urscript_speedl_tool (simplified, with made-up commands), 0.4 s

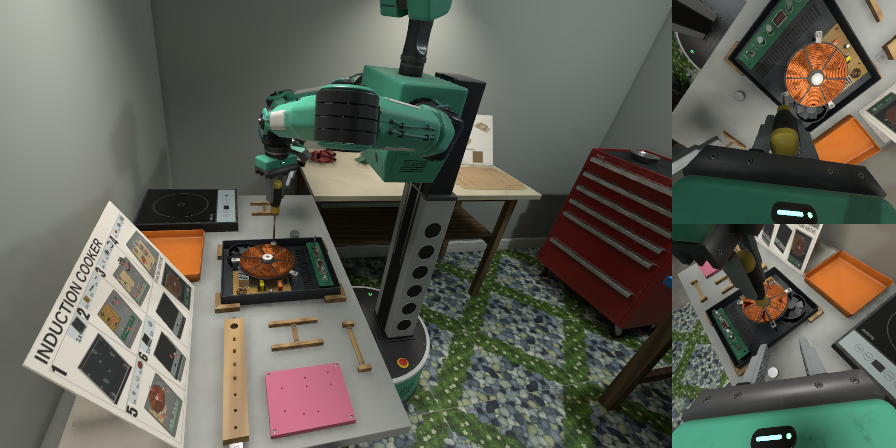R -121 463 1022, -18 71 -68, -97 0 26, 45. L -118 452 897, 0 100 0, -65 0 -76, 29. Base. Camera 661, 6 50 86, 99 -12 0

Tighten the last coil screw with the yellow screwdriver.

right: speedl(in_tool([0.000, 0.001, 0.001, 0.00, 0.00, 0.00]), a=5)
right: rq_move(150)
left: speedl(in_tool([-0.001, 0.002, -0.016, -0.01, 0.01, -0.32]), a=5)
left: rq_move(254)
set_base([0.000, 0.000, 0.000])
